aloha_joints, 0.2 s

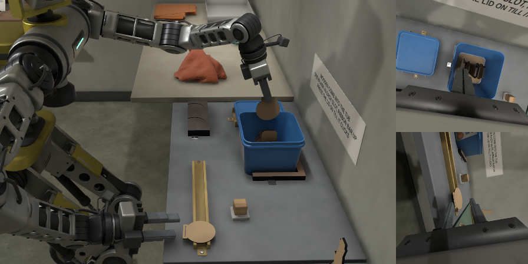R joints 32 88 -102 122 -84 -55 -125, 340 -316 45, 94 27 -22, 21 6 98, 37. L joints 74 6 -56 67 45 -97 -134, 599 41 182, 35 0 -94, 0 -100 0, 1. Torso joints 268. Base. Camera 382 -999 716, 2 85 -53, 100 -2 0
[1.287, 0.111, -0.979, 1.166, 0.787, -1.697, -2.340, 0.01, 0.558, 1.529, -1.787, 2.132, -1.473, -0.951, -2.184, 0.33, 0.268, 0.000, 0.000, 0.000]

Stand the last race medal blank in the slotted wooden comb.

[1.211, 0.116, -1.013, 1.152, 0.753, -1.616, -2.336, 0.00, 0.558, 1.480, -1.779, 2.087, -1.458, -0.950, -2.187, 0.33, 0.268, 0.000, 0.000, 0.000]
